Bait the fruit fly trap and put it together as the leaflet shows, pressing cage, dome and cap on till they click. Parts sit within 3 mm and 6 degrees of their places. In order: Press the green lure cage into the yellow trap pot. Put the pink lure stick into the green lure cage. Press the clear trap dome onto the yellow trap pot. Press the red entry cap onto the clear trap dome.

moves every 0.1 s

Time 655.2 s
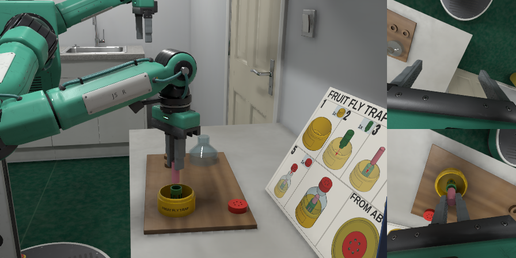C518 R490589450500600500435500576016e406555414 L459533577499600500466499594110e433490667

R500515500
R499514500
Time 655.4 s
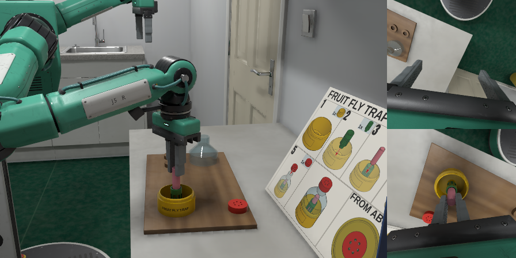C518 R490593449500600500435500576016e405556414 L459533577499600500466499594110e433490667

R499513501
R498513501
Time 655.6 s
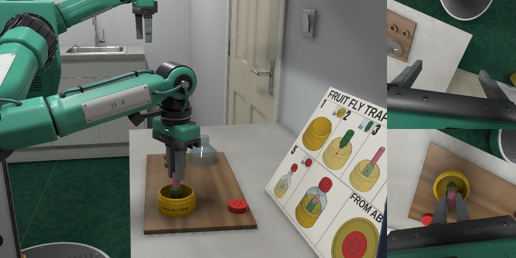C518 R490596450500600500435500576016e405557414 L459533577499600500466499594110e433490667

R499512501
R499510500
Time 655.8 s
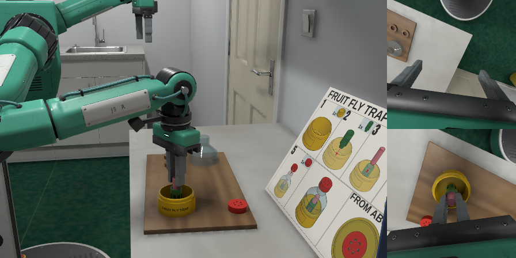C518 R491598450500600500435500576016e404557414 L459533577499600500466499594110e433490667

R499506500
hold
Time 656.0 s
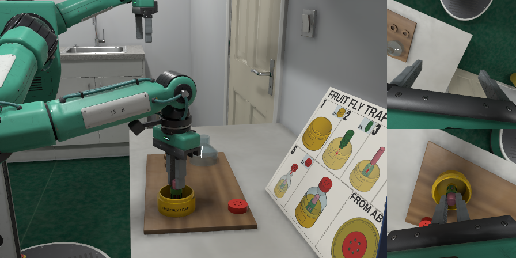C518 R491600450501600500435500576016e404557414 L459533577499600500466499594110e433490667

hold
R499499501500500500517
hold
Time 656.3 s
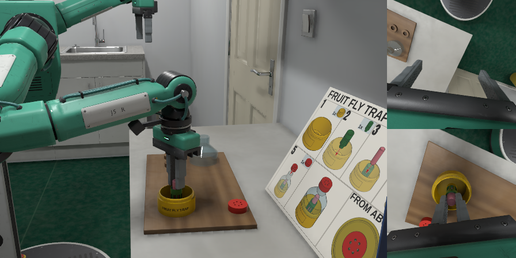C518 R491600450500600500435500576016e404557414 L459533577499600500466499594110e433490667

hold
hold
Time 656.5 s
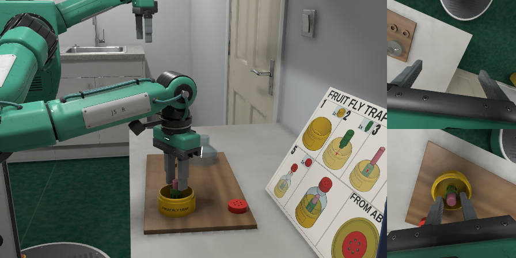C518 R491600450500600500435500576033e404557414 L459533577499600500466499594110e433490667

hold
hold
R498489501
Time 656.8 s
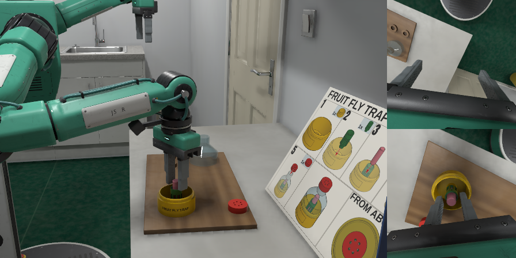C518 R491599450500600500435500576033e404557414 L459533577499600500466499594110e433490667

R499480503500500500527
R503477518e516485498
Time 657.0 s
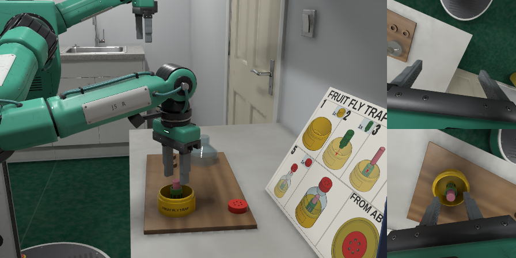C518 R491595451500600500435500576056e405557414 L459533577499600500466499594110e433490667

R508481535e528475498
R511486548e537466499
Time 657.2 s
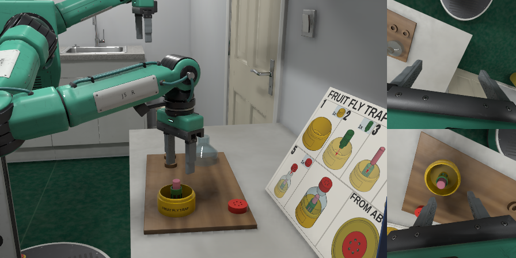C518 R493591459500600500435500576060e410552414 L459533577499600500466499594110e433490667

R511490553e541459501
R511492555e547448506
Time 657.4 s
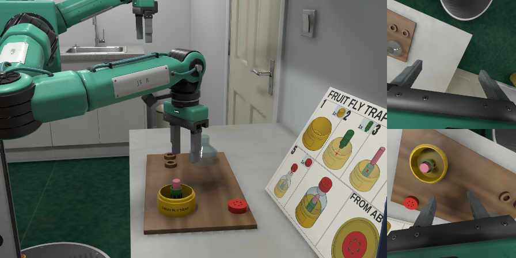C518 R496590470500600500435500576060e419544414 L459533577499600500466499594110e433490667

R511493555e550436511
R511493555e551430520
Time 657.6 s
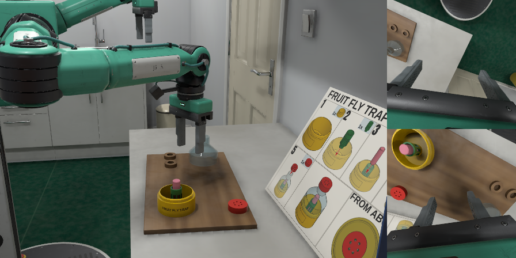C518 R498588481500600499435501576060e429531416 L459533577499600500466499594110e433490667

R511492555e551433528
R511493555
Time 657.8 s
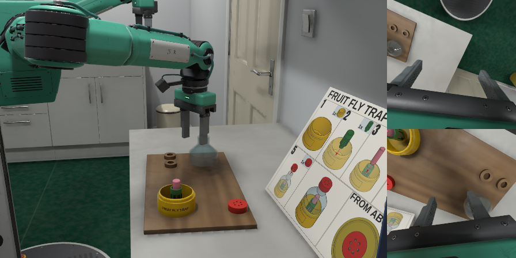C518 R501587493500600499436501577060e440516421 L459533577499600500466499594110e433490667

R511494556
R511495554501499500500
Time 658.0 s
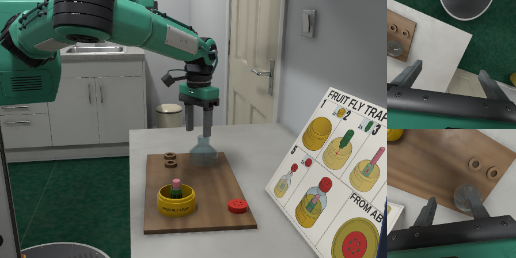C518 R504586504500600499436501577060e450505430 L459533577499600500466499594110e433489667

R510497550
R507501537
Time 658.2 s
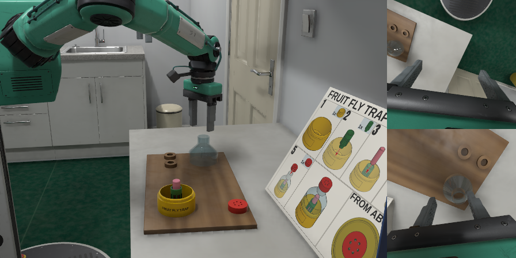C518 R506586514500600499435501576060e458498439 L459533577499600500466499594110e433489667

R504504524
R501503511
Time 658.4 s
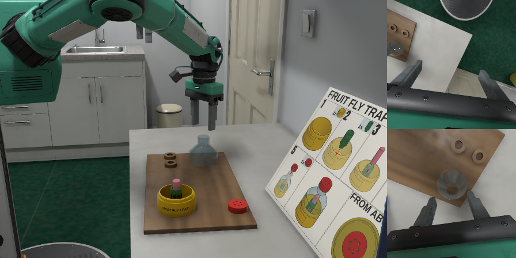C518 R507587517500600499435501576060e462496444 L459533577499600500466499594110e433489667

R499501504
hold
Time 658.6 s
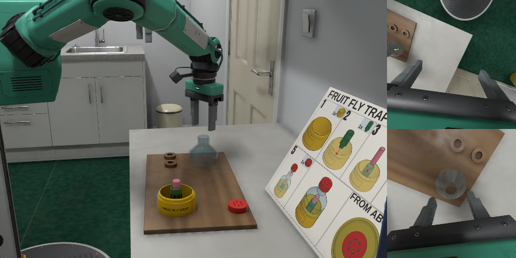C518 R507587518500600499435500576060e463496444 L459533577499600500466499594110e433489667

hold
R500505500
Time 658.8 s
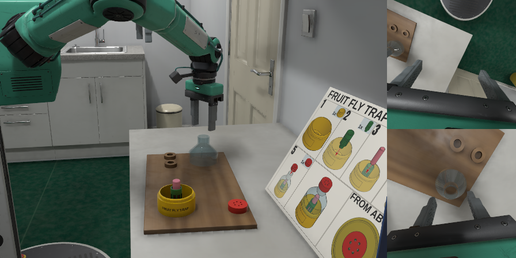C518 R507587518500600500435500576060e463496444 L459533577499600500466499594110e433489667

R501513500
R500519500e508499511
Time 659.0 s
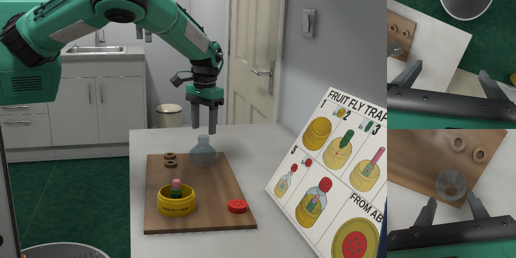C518 R508591518500600500435500576060e464497445 L459533577499600500466499594110e433489667

R499521500e508498511
R499517500
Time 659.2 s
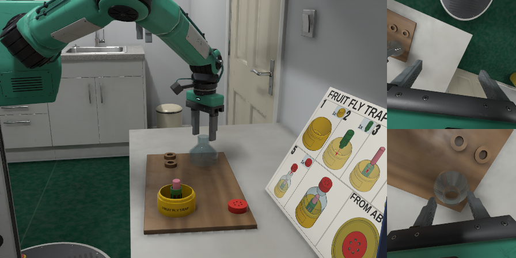C518 R508596518500600499435500576060e466496447 L459533577499600500466499594110e433490667

R499511500
R499505501
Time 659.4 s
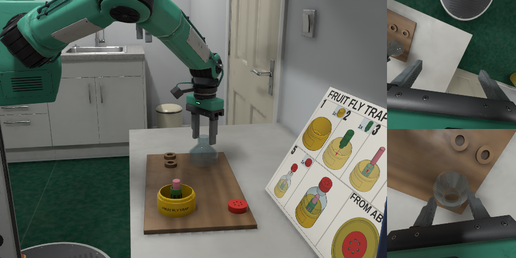C518 R508598517500600499435500576060e466497448 L459533577499600500466499594110e433489667

R498501501
hold
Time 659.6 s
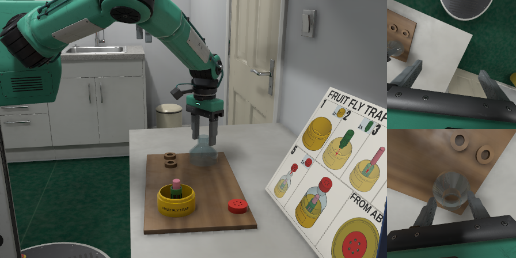C518 R508598518500600499435500576060e467497448 L459533577499600500466499594110e433489667

R499498500501500500464
hold
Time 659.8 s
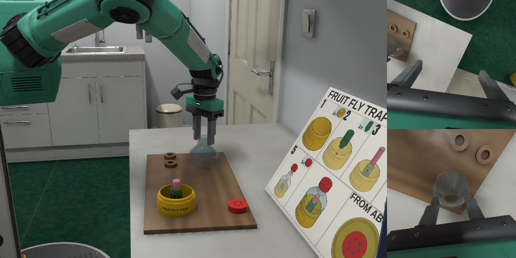C518 R508598517500600500435500576037e466497448 L459533577499600500466499594110e433489667

R499499501500500500500
R498499501
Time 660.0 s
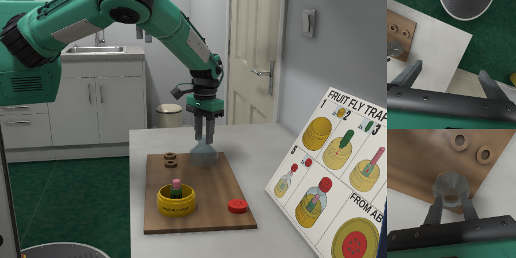C518 R508598518500600500435500576035e466497448 L459533577499600500466499594110e433489667

hold
hold
hold
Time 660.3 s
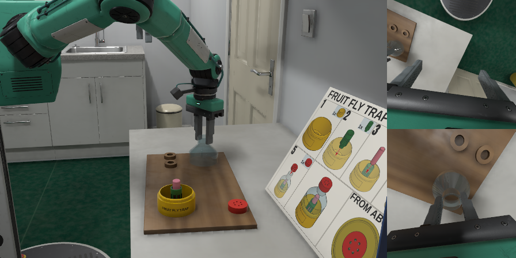C518 R508598518500600500435500576035e466497448 L459533577499600500466499594110e433489667

R499490499
R498481495
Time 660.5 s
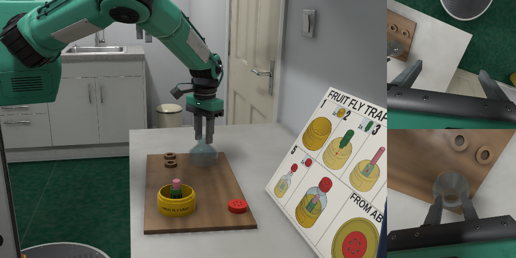C518 R508597517500600500435500576035e466497448 L459533577499600500466499594110e433489667

R494478480
R489480462
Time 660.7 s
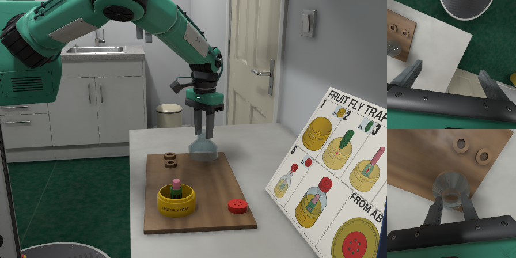C518 R507592514500600500435500576035e462496443 L459533577499600500466500594110e433489667

R486482451
R486482447
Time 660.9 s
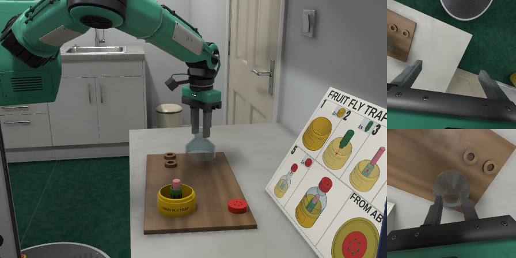C518 R504589504500600501435499576035e453500433 L459533577499600500466499594110e433489667

R486483447
R486483448498501500500
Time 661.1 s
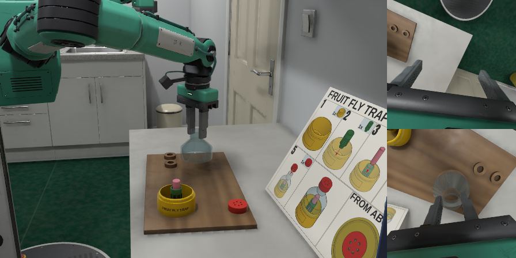C518 R502585493500600501435499576035e442509423 L459533577499600500466499594110e433490667

R486483448
R486483448e459587483
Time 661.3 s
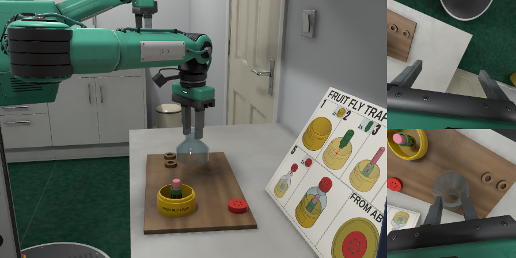C518 R499582482501600501435500576035e432527417 L459533577499600500466500594110e433490667

R485484447e464577494
R484485446e467551498
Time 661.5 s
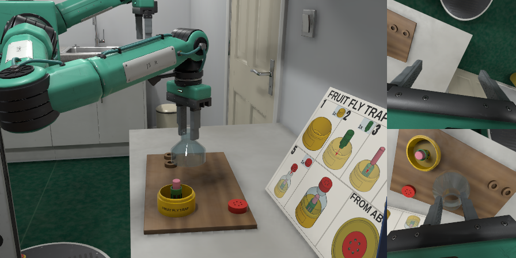C518 R496578472501600501435500576035e424545415 L459533577499600500466499594110e433490667

R485487447e469526497
R486491451e471507494
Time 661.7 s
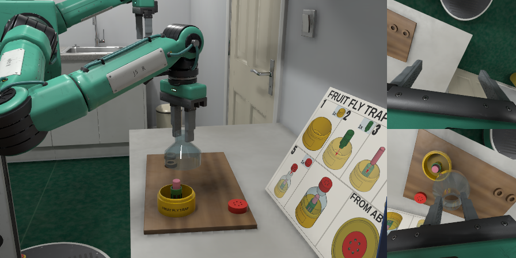C518 R493576461501600501435500576035e417552415 L459533577499600500466499594110e433490667

R489498463e477498494
R493504478e484495495
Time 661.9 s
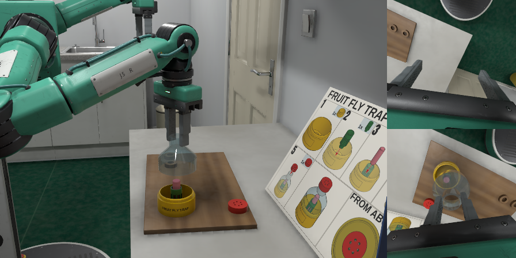C518 R491576452500600501435500576035e411552414 L459533577499600500466499594110e433490667

R497504490e493495497
R498501497
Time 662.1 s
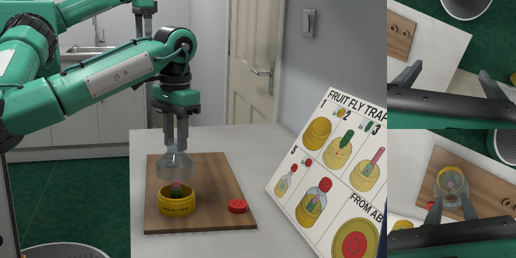C518 R490577450500600500435500576035e409552413 L459533577499600500466499594110e433490667

hold
hold
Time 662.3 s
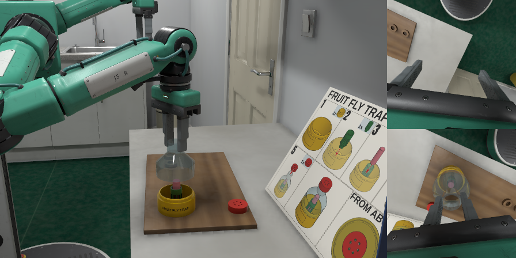C518 R490577450500600500435500576035e409552413 L459533577499600500466499594110e433490667

R499506500
R499514500
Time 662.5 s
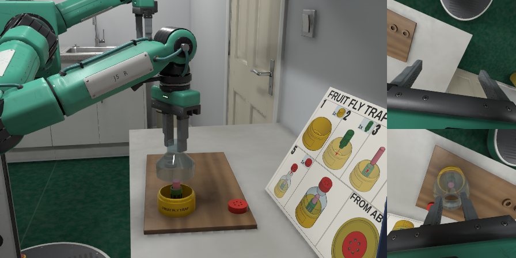C518 R490578450500600500435500576035e409552413 L459533577499600500466499594110e433490667

R499520500501500500500
R500520500
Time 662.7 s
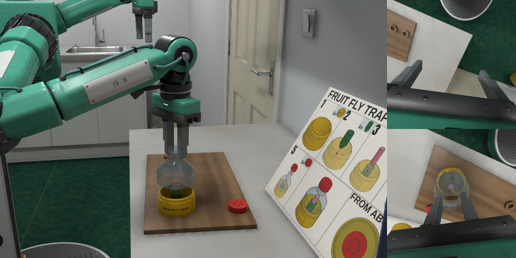C518 R490582450500600500435500576035e407553413 L459533577499600500466499594110e433490667

R499516500
R498511501
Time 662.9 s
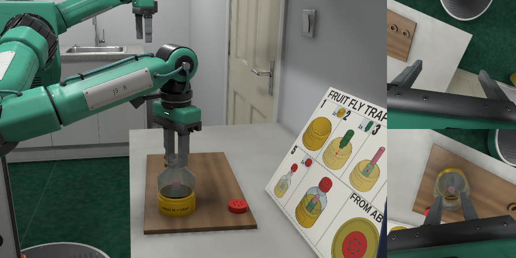C518 R491586449500600501435499576035e407554413 L459533577499600500466499594110e433490667

R498507501
R499505501
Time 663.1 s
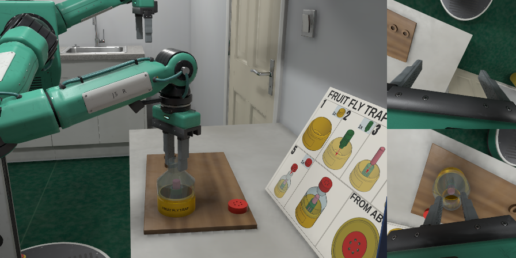C518 R490588450500600501435499576035e406554413 L459533577499600500466499594110e433490667

hold
R499500501
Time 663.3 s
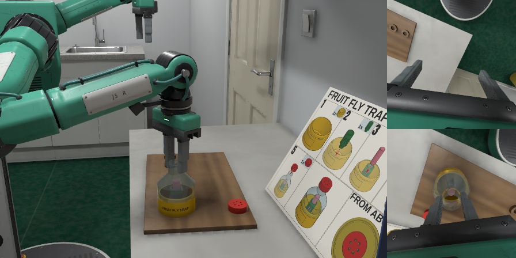C518 R490589450500600501435499576035e406554414 L459533577499600500466499594110e433490667

hold
hold
R499502500
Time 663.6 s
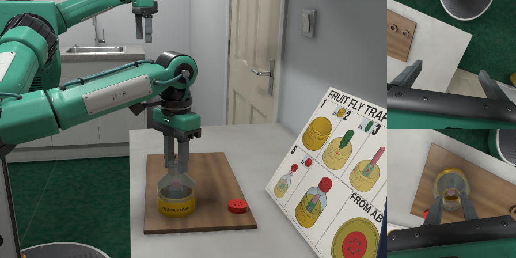C518 R491590450500600501435499576035e406554414 L459533577499600500466499594110e433490667

R499506500
R498509500
